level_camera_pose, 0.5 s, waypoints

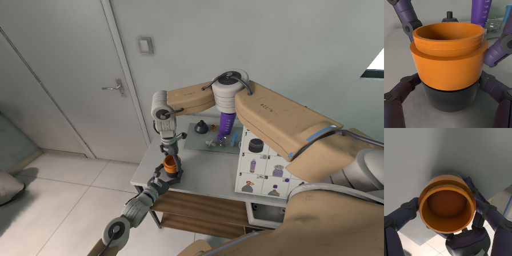R -91 501 362, 0 100 0, 62 0 -78, 74, tips 0 -47 146, 0 43 147. L -95 552 364, 41 24 88, 91 0 -42, 73, tips 0 48 146, 0 -42 147. Base. Head -33 39. Camera 576, 0 63 78, 100 0 0
R477625341500600500562500422074t500500500i500500500 L476638341541524588591500458073t500500500i500500500 B500500500 E500500

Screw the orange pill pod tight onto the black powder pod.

R477625340500600500461500408059t500530494i500461490 L476638341540524588591500458057t500477497i500533493
